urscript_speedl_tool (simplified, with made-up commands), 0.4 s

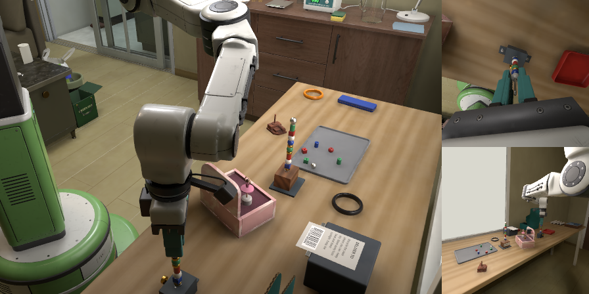R -76 505 448, 0 100 0, -1 0 -100, 15. Base. Camera 1413, 0 56 83, 100 0 0

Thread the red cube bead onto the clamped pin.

speedl(in_tool([0.000, 0.000, -0.002, 0.00, 0.00, 0.00]), a=5)
rq_move(174)
set_base([0.000, 0.000, 0.000])
